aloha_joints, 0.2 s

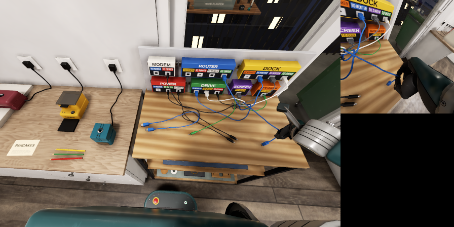R joints 85 101 -111 130 32 -65 108, 376 -422 146, 15 10 -98, 56 -83 0, 0, tips 16 42 107, 19 51 108, 7 45 63, -10 43 56, -22 42 51. Torso joints 757. Base. Head 3 57. Camera 121 -2 665, 54 3 -84, 5 -100 0
[1.482, 1.758, -1.943, 2.274, 0.553, -1.139, 1.893, 0.00, 0.016, 0.042, 0.107, 0.019, 0.051, 0.108, 0.007, 0.045, 0.063, -0.010, 0.043, 0.056, -0.022, 0.042, 0.051, 0.757, 0.000, 0.000, 0.000, 0.050, 1.001]

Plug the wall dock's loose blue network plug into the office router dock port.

[1.482, 1.759, -1.943, 2.275, 0.553, -1.138, 1.892, 0.00, 0.020, 0.055, 0.100, 0.021, 0.040, 0.101, 0.007, 0.045, 0.063, -0.011, 0.043, 0.056, -0.021, 0.041, 0.051, 0.758, 0.000, 0.000, 0.000, 0.048, 1.000]
